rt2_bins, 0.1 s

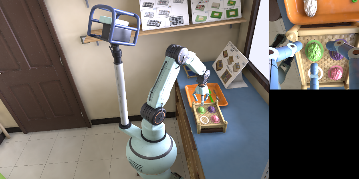R 444 -87 129, 1 0 -100, 10 -100 0, 54, tips 0 -35 146, 30 18 147, -30 18 147. Base. Camera -710 -619 1181, 55 60 -58, 66 -74 -14

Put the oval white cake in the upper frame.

0 131 131 127 128 128 114 158 128 128 128 128 128 128 128 128 128 128 128 128
